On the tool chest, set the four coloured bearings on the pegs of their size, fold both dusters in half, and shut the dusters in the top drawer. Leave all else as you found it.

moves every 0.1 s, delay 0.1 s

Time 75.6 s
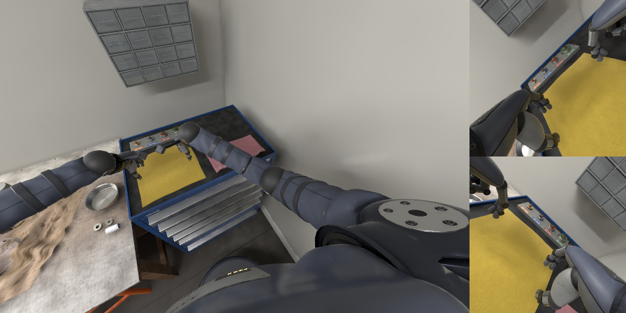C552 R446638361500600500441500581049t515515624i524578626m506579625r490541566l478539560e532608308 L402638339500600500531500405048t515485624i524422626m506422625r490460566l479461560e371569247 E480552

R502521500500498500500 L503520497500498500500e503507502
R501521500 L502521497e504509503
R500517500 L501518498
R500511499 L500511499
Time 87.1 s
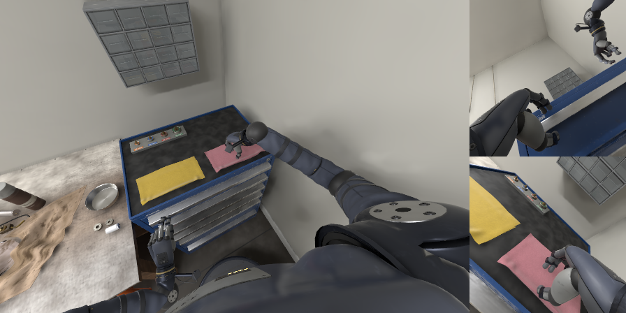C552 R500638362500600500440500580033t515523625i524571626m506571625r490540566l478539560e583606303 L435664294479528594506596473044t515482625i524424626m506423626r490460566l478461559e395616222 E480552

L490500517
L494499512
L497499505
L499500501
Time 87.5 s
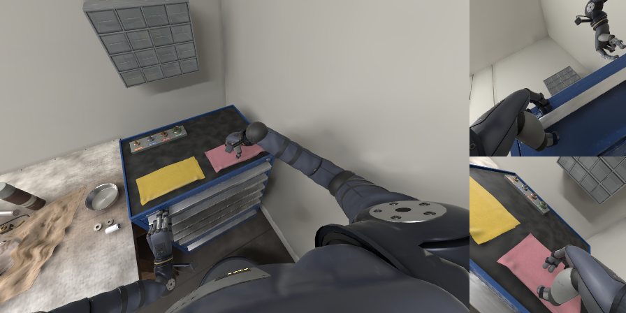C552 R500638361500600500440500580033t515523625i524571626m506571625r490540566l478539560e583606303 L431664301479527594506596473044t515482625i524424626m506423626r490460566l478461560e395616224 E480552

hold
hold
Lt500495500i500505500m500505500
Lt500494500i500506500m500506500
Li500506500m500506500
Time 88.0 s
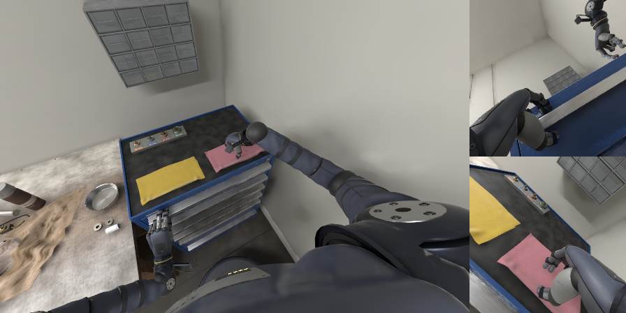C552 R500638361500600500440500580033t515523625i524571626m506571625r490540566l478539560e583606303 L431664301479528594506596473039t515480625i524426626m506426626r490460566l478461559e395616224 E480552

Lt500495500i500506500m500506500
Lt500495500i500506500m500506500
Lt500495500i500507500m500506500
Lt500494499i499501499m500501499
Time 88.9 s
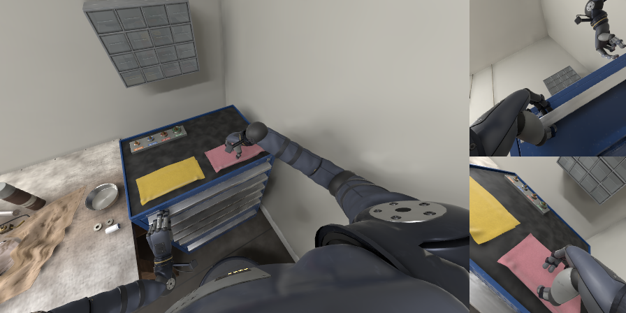C552 R500638361500600500440500580033t515523625i524571626m506571625r490540566l478539560e583606303 L431664301479528594506596473022t515469624i524433625m506432626r490460566l478461559e395616224 E480552

Lt503472488i497518494m499517493l501500497
Lt503473489m499515494r500500497
Li498516495r500500497l501500498
Ll501500498
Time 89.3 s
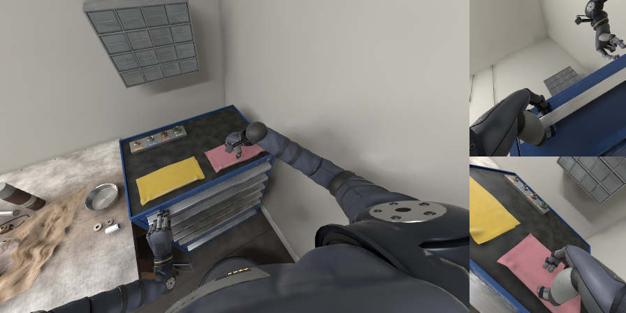C552 R500638361500600500440500580033t515523625i524571626m506571625r490540566l478539560e583606303 L431664301479527594506596474019t515468624i523435625m506434625r490460562l479461556e395616224 E480552

Lr500500497l500500498
hold
L502501496r500499497l500500498
L504501491
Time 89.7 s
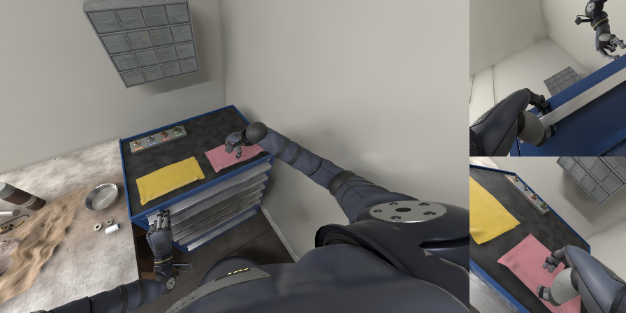C552 R500638361500600500440500580033t515523625i524571626m506571625r490540566l478539560e583606303 L431664301479527594506596474019t515468624i524435625m506434625r490460559l479461554e396616225 E480552

L509501482
L515500472i497517494r500499498l500499499
L522500460
L525500453e508507471
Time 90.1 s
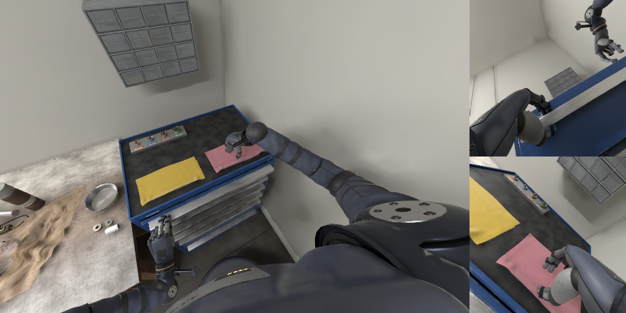C552 R500638361500600500440500580033t515523625i524571626m506571625r490540566l478539560e583606302 L435664293479527594506596474019t515468624i523434625m506434625r490459557l479460552e396616221 E480552

L525500452m499516493r499499499l500499499e512508461
L524501453e514507458
L524501454e515505460
L524501454e516504463
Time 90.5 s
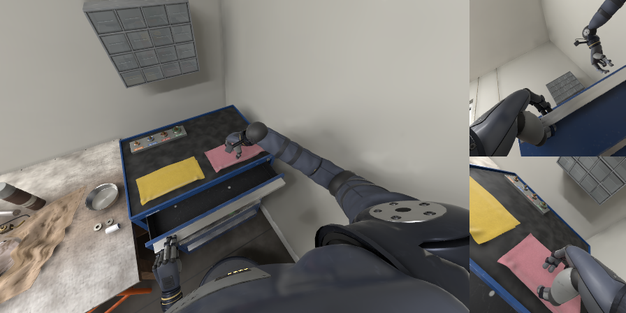C552 R500638361500600500440500580033t515523625i524571626m506571625r490540566l478539560e583606303 L445664275479527594506596474019t515468624i523434625m506434625r490458556l478459551e401619208 E480552

L524500453e519502462
L524500453e522500460
L523501454e523498462
L522501457e522498467
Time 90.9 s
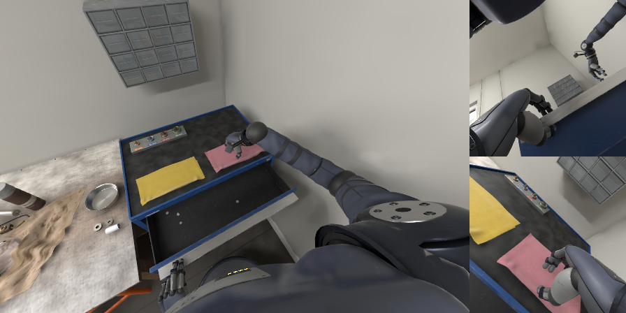C552 R500638361500600500440500580033t515523625i524571626m506571625r490540566l478539560e583606302 L455664256479527594506596474019t515468624i523434625m506434625r490458556l478459551e408621192 E480552

L517500466e518497474
L511500477e513497480
L504501489e507498488
L501501496
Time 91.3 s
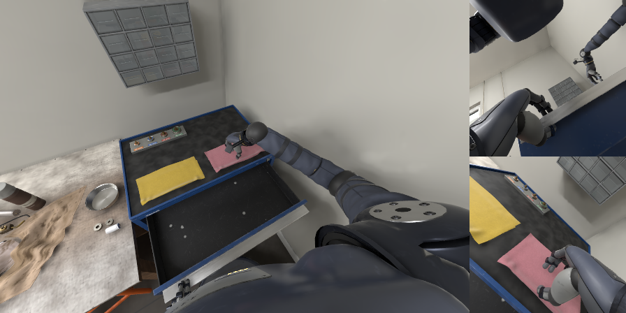C552 R500638361500600500440500580033t515523625i524571626m506571625r490540566l478539560e583606303 L461664244479527594506596474018t515468624i523435625m506434625r490458556l478459551e416620181 E480552

hold
hold
hold
Re492510493
Re483521485
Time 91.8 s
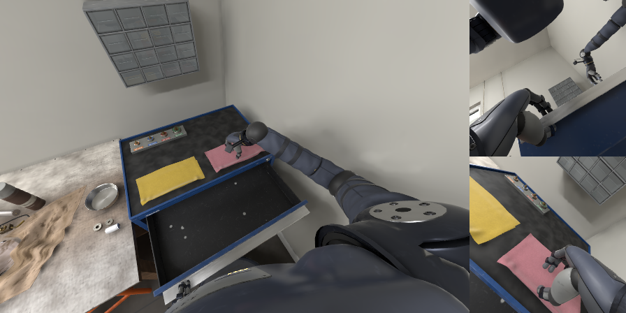C552 R500638361500600500440500580033t515523625i524571626m506571625r490540566l478539560e583606303 L461664244479527594506596474019t515468624i523434625m506434625r490458556l478459551e417619179 E480552

R499500499e478524482
Re476523481
Re474521481
Re473519482
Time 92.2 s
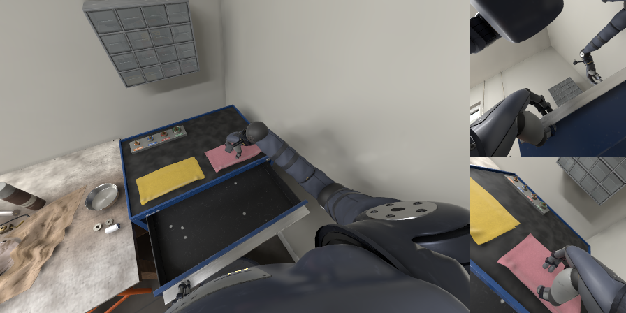C552 R500638361499600500440500580033t515523625i524571626m506571625r490540566l478539560e574616296 L461664244479527594506596474019t515468624i523435625m506434625r490458556l478459551e417619179 E480552

Re480513487
hold
hold
hold
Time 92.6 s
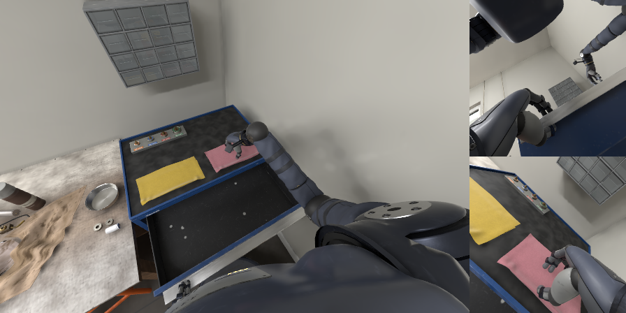C552 R500638361499600500440500580033t515523625i524571626m506571625r490540566l478539560e566621290 L461664244479527594506596474019t515468624i523435625m506434625r490458556l478459551e417619180 E480552

R505500502 Lt501484495i499510498m500509497
R510500504 L499502498t500497500i500502500m500502500
R518500508 Lt500501500i500499500m500499500
R524500511 L500502499t500503500i500498500m500498500
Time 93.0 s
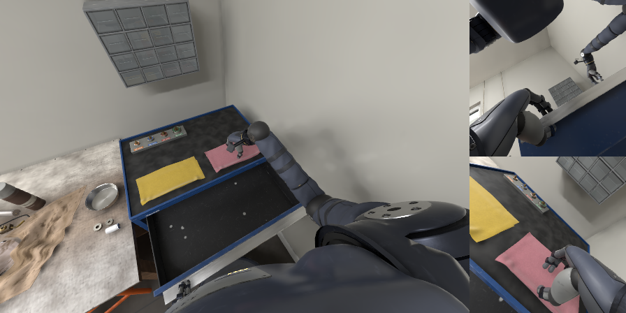C552 R502638362500600500440500580033t515523625i524571626m506571625r490540566l478539560e568621290 L461664244479527594506596474020t515468624i523433626m506433626r490458556l478459551e417619179 E480552

R527500513 L500502499t500504499i499498499m500498499
R528500514 Lt500508500i499496499m500496499r500501501l500501501
R529499514 L501501496t500510500i500492499m500493499r501503503l500501504
R529500513 L504499492t500509501i500492500m500492500r500501506l500501503
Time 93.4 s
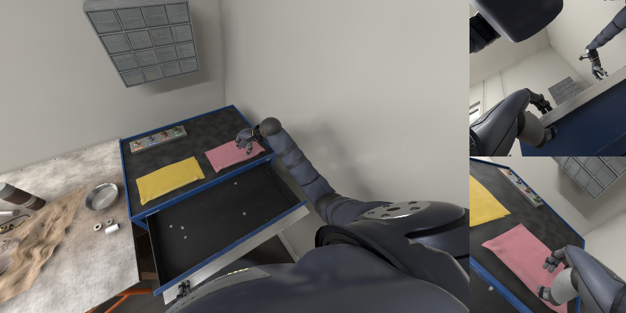C552 R513638368500600500440500580033t515523625i524571626m506571625r490540566l478539560e575618291 L461664243479528594506596473029t515473624i523429625m506429625r490458556l478459551e417619179 E480552

R528500513 L508495486i501497500m500497500r500501505l501501506
R526500512 L510490481i500501500m500501500
R520500509 L508478486i500503500r500500502l501501504
R513500506 L503467497499500500500i500502500r500500502
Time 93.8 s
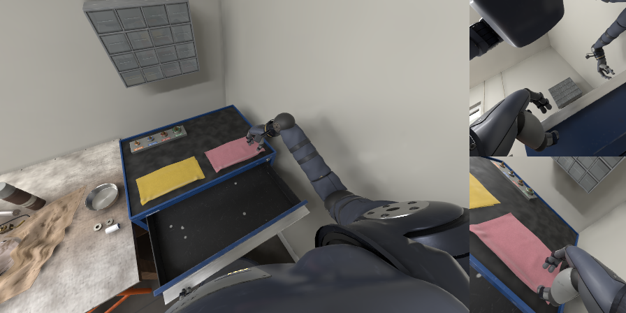C552 R525638373500600500440500580033t515523625i524571626m506571625r490540566l478539560e581615291 L464662237479528594506596473044t515482624i523423625m506423625r490460562l478461557e418618177 E480552

R506500504 L496466514495499499500r500500502
L490471530491499497500r500500502
L485480544488499497500r500500502
L483487552485499496500
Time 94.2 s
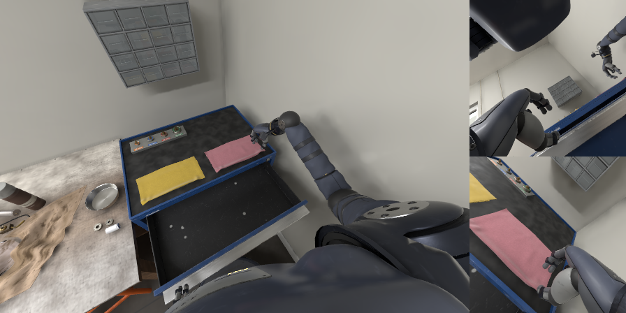C552 R529638375500600500440500580033t515523625i524571626m506571625r490540566l478539560e583615292 L463649242479536591508593465042t515482625i523425625m506424625r490460564l479461559e409613174 E480552

L484489555484499496500
L485489555484499496500
L491490555484498495500
L498492555484498495500
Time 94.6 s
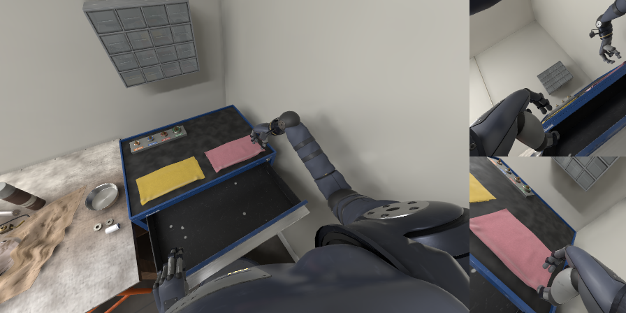C552 R529638375500600500440500580033t515523625i524571626m506571625r490540566l478539560e583615292 L457645265480557580514582445042t515482625i523425625m506424625r490460566l479461559e402611178 E480552

L508493555484499495500e517524527
L516494555484499495500e527530535
L520494556484499495500e535532543
L521494556484499495500e539529551
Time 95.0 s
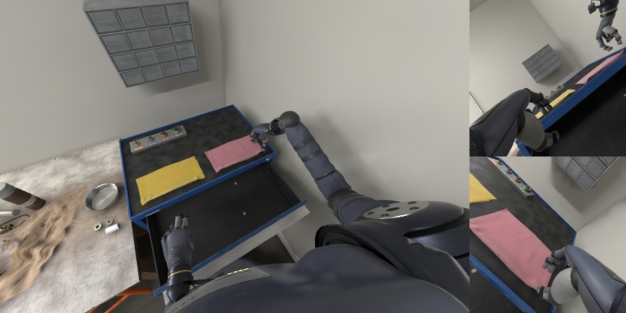C552 R529638375500600500440500580033t515523625i524571626m506571625r490540566l478539560e583615292 L459642288482576563521565427042t515482625i523425625m506424625r490460566l479461559e409620189 E480552

L521495556483499495500e540524559
L520495556483499495500e540517564
L520495555484499494500e539509566
L520495555484499494500e538501566
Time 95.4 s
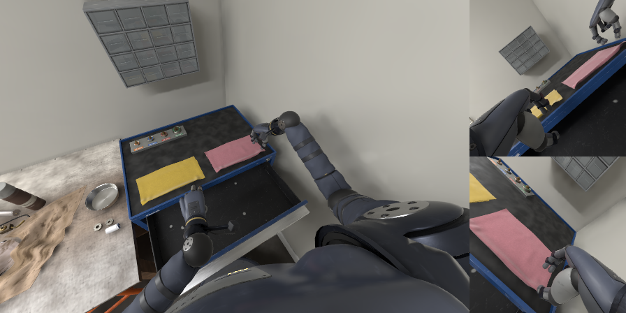C552 R529638375500600500440500580033t515523625i524571626m506571625r490540566l478539560e583615292 L469641311487590542526544414042t515482625i523425625m506424625r490460566l479461559e426630214 E480552

L520495555484499495500e535492567
L520495555484499495500e523481573
L520495554485499495500e509471576
L517495551486499495500e504463571
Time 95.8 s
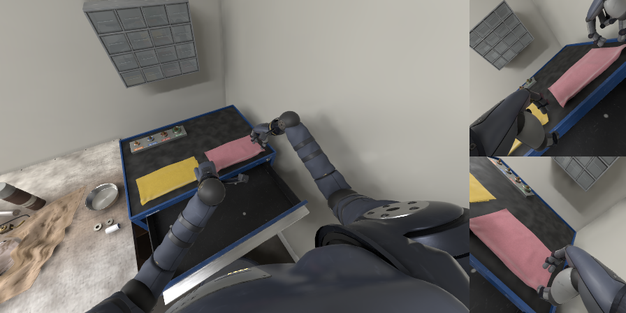C552 R529638375500600500440500580033t515523625i524571626m506571625r490540566l478539560e583615292 L478640334494598519530519407042t515482625i523425625m506424625r490460566l479461559e441627244 E480552

L513496540489499496500e503466554
L508497526492499497500e502474535
L504499512e500487517
hold
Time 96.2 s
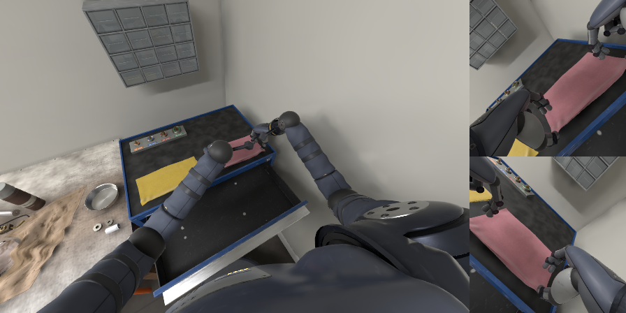C552 R529638375500600500440500580033t515523625i524571626m506571625r490540566l478539560e583615291 L485638351499600500532501405042t515482625i523425625m506424625r490460566l479461559e443613267 E480552

hold
L499500500
R500501500 Lt500496500i500504500m500504500
R501504499 L500504500t500495499i500502500m500502500
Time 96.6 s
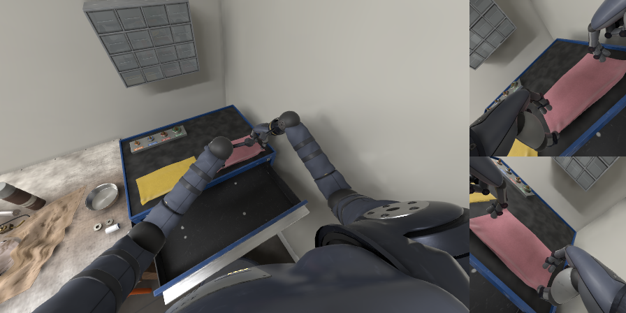C552 R529638375500600500440500580033t515523625i524571626m506571625r490540566l478539560e583615292 L485638352500600500532500405042t515482625i523425625m506424625r490460566l479461559e443612269 E480552

R502509498 L501509499t501485497i500506499m500506498r500499498l500499498e495499500
R502515497501500500500 L502516498t500497500i500501500m500501500r500499500l500499500e490498501
R502519497 L501519498501500500500t501489498i500506499m500506499r500500499l500500499e489498501
R501519498 L501519498t499506501i500500501m500500501r500500502l500500501e489498502
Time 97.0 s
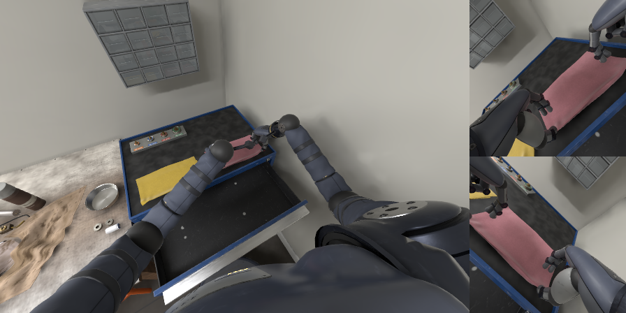C552 R529642374500600500440499580033t515523625i524571626m506571625r490540566l478539560e583616290 L486642352500600500532501405027t516471623i523430625m506429624r490460564l479461558e440612269 E480552

R501516499 L500516499e490496504
R501511500 L500511500r500500501e492496504
R500506500 L500506500t500503501i500499500e495496503
R500503499 Le497498502
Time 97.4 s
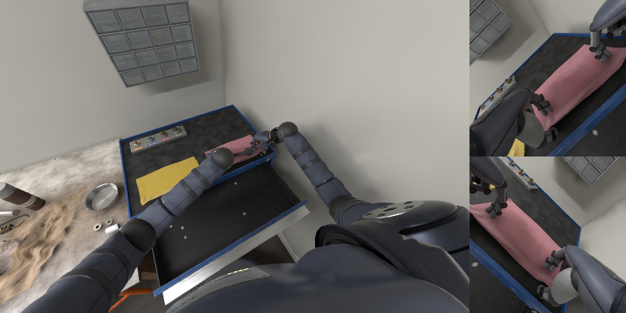C552 R530649374500600501440499580033t515523625i524571626m506571625r490540566l478539560e583617287 L486649351500600501532501405032t515476624i524430626m506430625r490460566l478461559e437610270 E480552

R500502499
R500502500500500500500 L500502500
R500502500m501500500
hold
Rt500505500i500496500m500496500 Lt500495500i500504500m500503500
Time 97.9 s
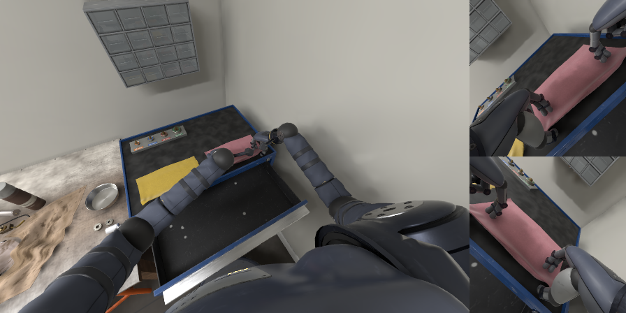C552 R530649374499600502440498580033t515523625i523570626m506571625r490540566l478539560e583617287 L486649352500600502532502405033t515477624i524429625m506429625r490460566l478461559e436610271 E480552

Rt500506500i500495500m500495500 Lt500494500i500505500m500504500
Ri500494500 Lm500504500
Rt500506500i500494500m500495500 Lt500494500i500505500m500504500
Rt500505500i500494500m500495500 Lt500495500i500505500m500504500
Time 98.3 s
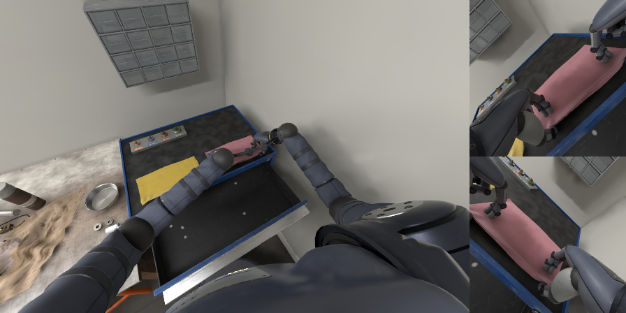C552 R530649374499600502440498580023t515528625i524566626m507566625r490540566l478539560e583617287 L486649352500600502532501405024t515473625i524434625m506433625r490460566l478461559e436610271 E480552

Rt500505500i500494500m500495500 Lt500495500i500505500m500504501
Rt500505500i500494500m500495500 Lt500494500i500505500m500504501
Rt500505500i500494500m500495500 Lt500494500i500505500m500505500
Rt500505500i500494500m500495500 Lt500494500i500505500m500506500
